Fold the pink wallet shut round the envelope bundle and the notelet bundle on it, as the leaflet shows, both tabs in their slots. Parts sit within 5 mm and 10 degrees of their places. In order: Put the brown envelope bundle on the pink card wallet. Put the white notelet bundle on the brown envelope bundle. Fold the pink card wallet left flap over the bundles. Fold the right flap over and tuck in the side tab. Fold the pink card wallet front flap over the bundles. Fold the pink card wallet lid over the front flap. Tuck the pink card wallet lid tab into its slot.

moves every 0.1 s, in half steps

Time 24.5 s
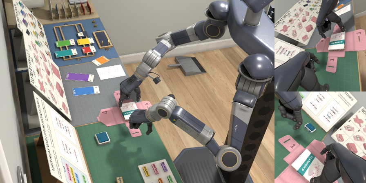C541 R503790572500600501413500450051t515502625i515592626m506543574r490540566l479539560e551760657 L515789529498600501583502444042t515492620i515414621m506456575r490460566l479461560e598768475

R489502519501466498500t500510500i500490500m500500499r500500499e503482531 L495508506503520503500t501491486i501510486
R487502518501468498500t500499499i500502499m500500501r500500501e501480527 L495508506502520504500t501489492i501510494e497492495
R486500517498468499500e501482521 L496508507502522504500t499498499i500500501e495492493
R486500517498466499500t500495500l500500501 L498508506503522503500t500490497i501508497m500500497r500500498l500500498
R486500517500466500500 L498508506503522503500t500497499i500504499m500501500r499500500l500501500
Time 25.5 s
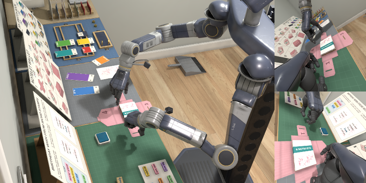C541 R495791581501600502458503409050t515503625i515591625m506544575r490540566l478539560e549751665 L512794532494600508555510417016t517476606i517433607m506457574r490460565l479461559e594765474

R485502511502468501500 L496508505504522501500t500501501m500500501r500500501
R487500510500472500500 L496508505503522503500
R491502508500478500500e485486490 L496508505503520503500
R496516505500488500500 L499506504504518501500
R502530501 L500508503504514501500
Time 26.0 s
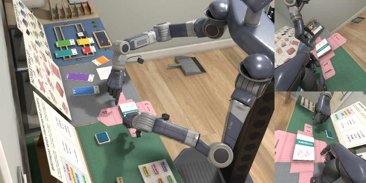C541 R491793584500600503483503401050t515503625i515591625m506544575r490540566l478539560e546749662 L510797534495599513535514407018t517476606i517430608m506456575r490460566l479461560e590764476

R503536500 L500524503502508501500
R502534501 L502542501502502501500
R502530501 L502544501504500501500e508514509
R503526500 L502536501504500501500
R503514500 L503520500
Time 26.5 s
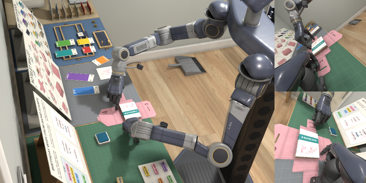C541 R491801584501600503483503401049t515503625i515590625m506544575r490540566l478539560e548753661 L510805534495599516531517406018t517476606i517430608m506456575r490460566l479461560e591767478

hold
R502510501 Lt501501501
hold
hold
Ri501500501 L499504504497500497500t502502502
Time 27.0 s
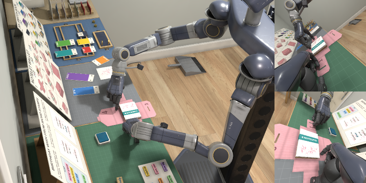C541 R491802584500600501483501401049t515503625i515590625m506544575r490540566l478539560e548754661 L510806534494599516531517406017t516475605i517430608m506456575r490460566l479461560e591767478

L497500510493500496500
Ri501501501 L498500512494500498500
L499500510
L501498506
L501494506
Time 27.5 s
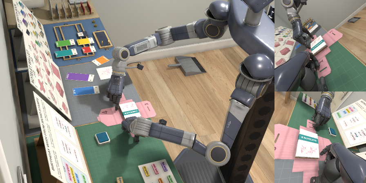C541 R491801584500600501483501401049t515503625i515590626m506544575r490540566l478539560e549754661 L510806536496599512532512406019t518478607i517430608m506457575r490460566l479461560e588766478

L501488506
L502482504t500499499
Ri500502499 L501474506t499498498
L498468509
Ri500502499 L497464516
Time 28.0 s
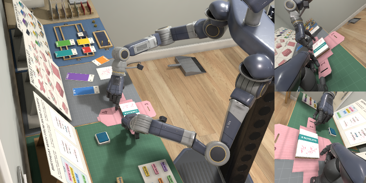C541 R491802583500600501483501401049t515503625i515590625m506544575r490540566l478539560e549754661 L509801536496599512532513406019t518478607i517430608m506456575r490460566l479461560e587764477

R503510500i500502500 L496464520t499498499
L493466528t499497499
Ri500503500 L490468534e473480501
L489474538
L488480539t499498500
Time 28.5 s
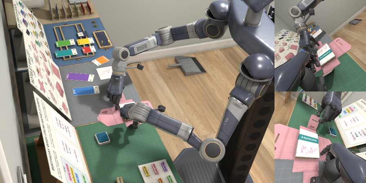C541 R491802583500600501483501401049t515503625i515590625m506544575r490540566l478539560e548754661 L507792544496599512531513406018t517476605i517430608m506457575r490460566l479461560e581760478

L487486541
L488492539
L488498537t499500501
L490502531
L495502519t500501501
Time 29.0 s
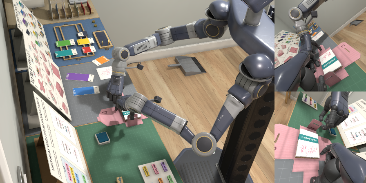C541 R491802584500600501483501401049t515503625i515591625m506544575r490540566l478539560e549754661 L504790554496599512531513406016t516474605i517430608m506457575r490460566l479461560e574758482

Ri500503501 Lt500502501
Lt500502501
Lt500502501
Lt500502501
Ri500503499 Lt500502501
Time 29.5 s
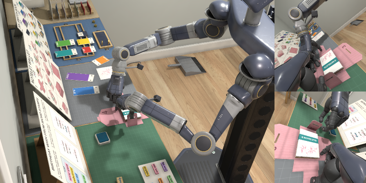C541 R491801584500600501483501401049t515503625i515590626m506544575r490540566l478539560e549754661 L503790555496599512532513406017t516475606i517430608m506457575r490460566l479461560e574758483

L504496493t500509501i499493499
L508488478t498513503i498490501
L516486456498500499500t498514502e519494474
L524496434496500499500t499507501e531496466
L528506419493500499500t501499500e539502465
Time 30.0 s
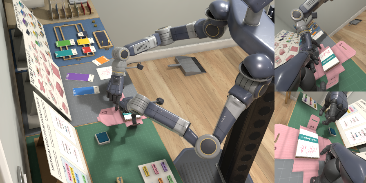C541 R491802584500600501483501401049t515503625i515591625m506544575r490540566l478539560e549754661 L507788545496599510532511406036t514490609i515421609m506457575r490460566l479461560e579757477

L530516413493500496500t501496500e544504469
L529524415493500496500
L527530421493500496500
L522536433497500497500
L516542453503500500500
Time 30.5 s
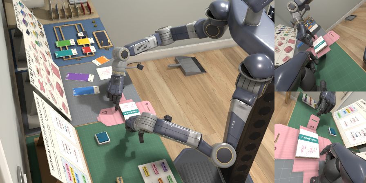C541 R491802584500600501483501401049t515503625i515591625m506544575r490540566l478539560e549754661 L514795523498600505532505405032t516486609i515420609m506457575r490460566l479461560e591761471

L504540485510500503500
L491530526518500507500
L484512554524500509500e496522523
Ri500503499 L479492566526500509500
L477482565529500509500
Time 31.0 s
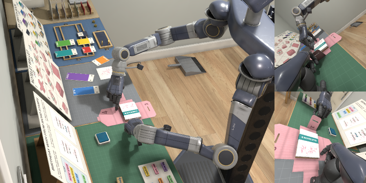C541 R491802584500600501483501401049t515503625i515591625m506544575r490540566l478539560e549754661 L511800531492597523531524408032t516486609i515420609m506457575r490460566l479461560e594767477

L480484564531500510500
L481492560528500510500
L484500554526500509500
L486510545519500505500
Ri500503501 L489520535506498502500
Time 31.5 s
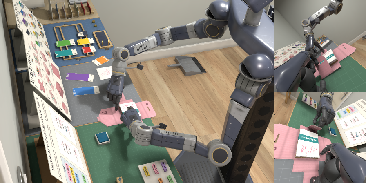C541 R491802584500600501483501401050t515503625i515591625m506544575r490540566l478539560e548754661 L506799548485588546528548417032t516486609i515420609m506457575r490460566l479461560e592773486

L492522525497498500500
L496520517491500498500e486492498
L498514509490500497500
hold
L500508503t500499499
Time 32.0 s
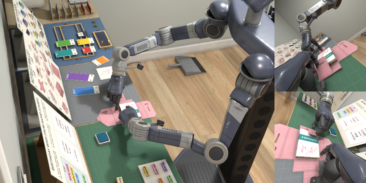C541 R491802584500600501483501401050t515503625i515591626m506544575r490540566l478539560e548754661 L504802552486590540529543414033t516486609i515420609m506457575r490460566l479461560e589772486

hold
hold
L500504503500502500500
R501508498i500503499 L501502506
L498502509500500500500
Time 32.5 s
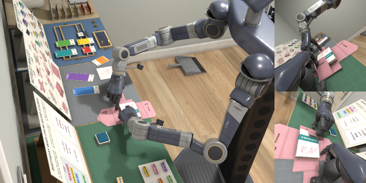C541 R491802584500600501483501401049t515503625i515591626m506544575r490540566l478539560e548754661 L504802552487591539529542414032t516486608i515421609m506457575r490460566l479461560e588771486

L498502512
L501498508503500500500
L502494504507500501500
L502490501509500502500
L502490501510500503500t500499500
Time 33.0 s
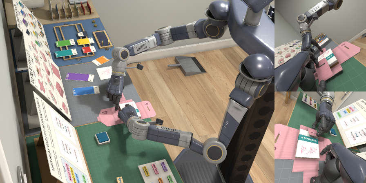C541 R491802583500600501483501401049t515503625i515590625m506544575r490540566l478539560e548754661 L504801554486589543529545415032t515486608i515420609m506457575r490460566l479461560e588772487

L500488503510500503500
L500488503507502504500
L500488503510502503500t500499500
L502490501510500503500
L503502497502498501500
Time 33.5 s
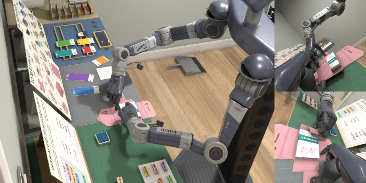C541 R491802583500600501483501401049t515503625i515591625m506544575r490540566l478539560e548754661 L503798555483585551527553420032t515486608i515420609m506457575r490460566l479461560e590774488

L504512493491500498500
L504516493485500496500
Ri500503501 L504516495485500496500
L500510500
L498500506500500500500t500501500
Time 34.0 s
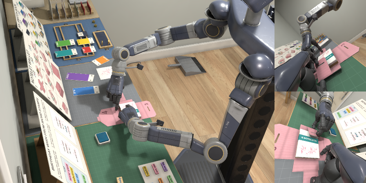C541 R491801584500600501483501401049t515503625i515591626m506544575r490540566l478539560e548754661 L504802553486589543528545415031t515485608i515420609m506457575r490460566l479461560e589773487

L499494507509500502500
L499490507513500503500
Ri499504499 L496488507504496501500
L494490513490492497500e493490489
L493494515484482494500t500499500e494488485
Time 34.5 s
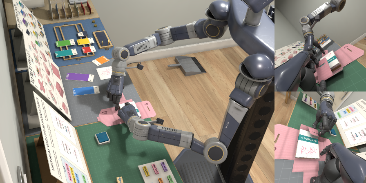C541 R491801583500600501483501401049t515503625i515590626m506544575r490540566l478539560e548754661 L503800555484588545530548418033t516486608i515420609m506457575r490460566l479461560e589773487

Ri500504499 L491498514484472492500
L490502512485468493500
Ri500504499 L490504509485466493500
Ri500504499 L491502505485468490500
R503508500 L493500502486470488500
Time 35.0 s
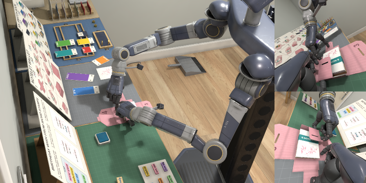C541 R491802584500600501483501401050t515503625i515591625m506544575r490540566l478539560e548754661 L500800557482595524558530424032t516486608i515420609m506457575r490460566l479461560e588771485

L493502502483472486500
L493504502482478485500t499499500
L494504501487484484500
Ri500503500 L497504497490488484500
L497504497493490484500
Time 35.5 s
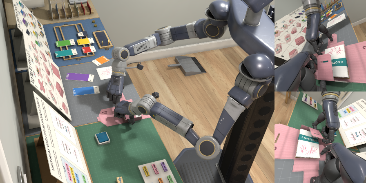C541 R491802584500600501483501401050t515503625i515591625m506544575r490540566l478539560e548754661 L499801556492599510574512433032t515486608i515420609m506457575r490460566l479461560e581767487

L497504497496492483500
L498504499496494483500
Ri500503501 L500504500496494483500
L500504500497492482500t501499499
Ri500503500 L500504497498492480500
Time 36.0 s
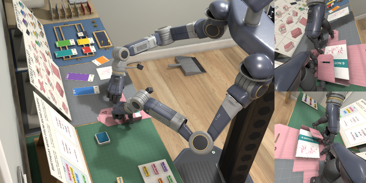C541 R491801584500600501483501401050t515503625i515591626m506544575r490540566l478539560e548754661 L499803556510599505580495440032t515485608i515420609m506457575r490460566l479461560e574763489

L498512496496492476500
L497516497493490474500t501500500e462472518
L500510500494494482500
L501504498498498493500
Ri500502500
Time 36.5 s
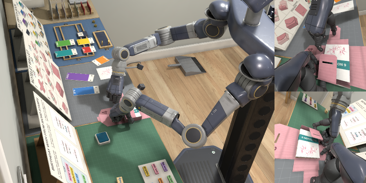C541 R491802584500600501483501401050t515503625i515591625m506544575r490540566l478539560e548754661 L499804556526596503581480445031t516485608i516421608m506457575r490460566l479461560e567758492

hold
R503506500t500501499i500499497
R503496500504512498500t500506495i500490486 L504504498500496500500
R503484500504522498500t500505493i500492491 L506504499500492500500i500499501
R502484507502526501500t500504493i500496492e507494516 L506504499498490499500
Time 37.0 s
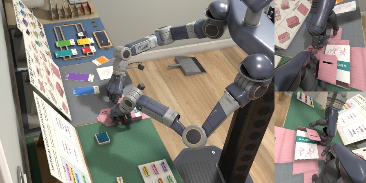C541 R491800584501600503473503404040t515508619i515583615m506544575r490540566l478539560e549754662 L499804556526596505583480448031t515485608i516421608m506457575r490460566l479461560e568759491

R503494515502526501500t500503492i500499496 L506504499498490499500t501501500
R501500521500530500500t500505497i501497499m500500499l501500499 Li499499502
R501504524497534500500t500511498i501490498m500500497r500500498l501500498
R501504524499534502500t500502498i500499500m500500499r500500501l501500500 Lt501500501
R502504525499534502500t500504498i500496498m500500499r500500499l500500499
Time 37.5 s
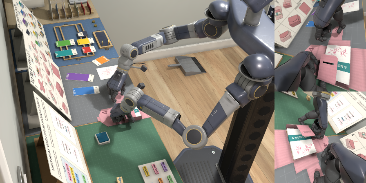C541 R491801590501600501445502417029t515516613i515577612m506544573r490540566l479539559e555756668 L499804556526596506585480451032t515486608i516421609m506457575r490460566l479461560e568759491

R500504526499536502500t500508498i501493498m500500497r500500497l500500498e524510515 Li499498501
R500504526500536500500t500497500i500502500m500500501r500500501l500500501
R502504525500534500500t500494498i499507500r500500502
R502502525500536503500l500500502 Lt501499499
R501502524500536503500 Li499498501
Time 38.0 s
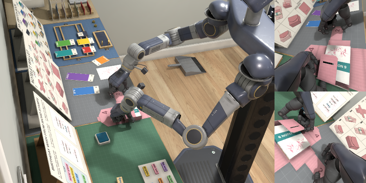C541 R490802597500600500422500438033t515514611i515580611m506544574r490540566l479539560e563760671 L499804556526596506585480451032t515486609i516421609m506457575r490460566l479461560e568759491

R501504524500534500500i500501500
R501504521500528500500
R501506514502522501500e510510498 Li499498501
R501518508502516501500e507510495
R502528501500510500500e509514492 L503506500498498499500i499497501
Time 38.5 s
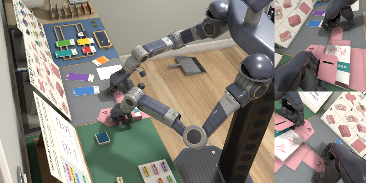C541 R490805602500600500408500460034t515513610i515581611m506544574r490540566l479539560e567765670 L499804556526596506585480451031t516485608i516421609m506457575r490460566l479461560e568759491

R503520500
hold
hold
R502508501t501504497i501495497 L501508498
R500508503503498500500 L501510498
Rt501505498i501495498
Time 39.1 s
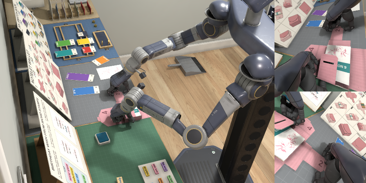C541 R490806602499600500408500461030t515515608i516578609m506544574r490540566l479539560e568766669 L499804556526596506585480451031t516485608i516421608m506457575r490460566l479461560e568759492

Rt501505499i501495499
Rt501505500i500499500 Lt500501500
R503500500t500503499i500496499m500500499r500500499l500500499 Li499496502
R501488498504498501500t500508498i501491498m500500497r500500497l501500497
R503476497507496504500t501511497i502487496
